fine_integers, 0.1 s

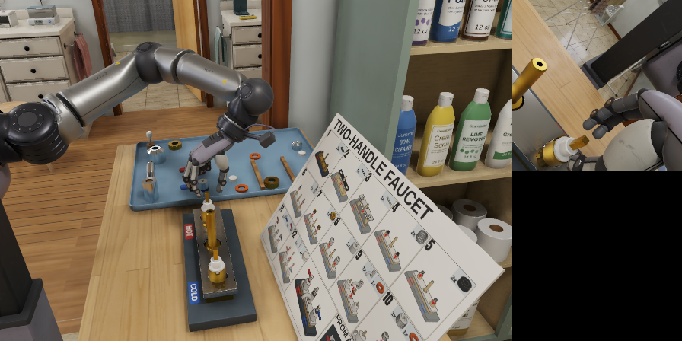R -63 -485 1000, -5 4 -100, -12 99 5, 28, tips 12 18 105, 20 58 106, 5 60 105, -8 35 49. Base. Camera -753 -448 1438, 85 -16 -50, -19 -98 -1
-6275,-48474,99957,1838,-30888,-737,2828,1207,1779,10487,2023,5779,10580,464,5956,10514,-831,3512,4863,0,0,0

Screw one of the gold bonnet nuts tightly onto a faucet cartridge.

-3159,-51658,101575,6031,-30343,-938,5160,1306,751,10438,1949,7149,10503,463,7115,10502,-834,3356,5444,-4,1,-1
